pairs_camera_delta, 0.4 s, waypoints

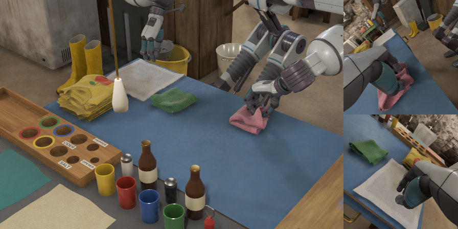R -75 -246 2058, 3 84 55, -52 48 -71, 10, tips 21 43 153, 29 74 154, 6 73 154. L 324 -9 1770, -4 79 62, 72 45 -53, 14, tips 23 -46 150, 29 -78 153, 6 -82 153. Base. Camera 1805, -3 -83 -55

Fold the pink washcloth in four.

R: position x=+0 y=+0 z=+0 grip=+1 thumb thumb_x=+0 thumb_y=+0 thumb_z=+0 index index_x=+0 index_y=+0 index_z=+0 middle middle_x=+0 middle_y=+0 middle_z=+0 | L: position x=+2 y=+3 z=-1 rotation rx=+0.5 ry=-0.3 rz=+0.4 grip=+4 thumb thumb_x=-1 thumb_y=+6 thumb_z=+2 index index_x=+1 index_y=-1 index_z=+1 middle middle_x=+0 middle_y=+1 middle_z=+1
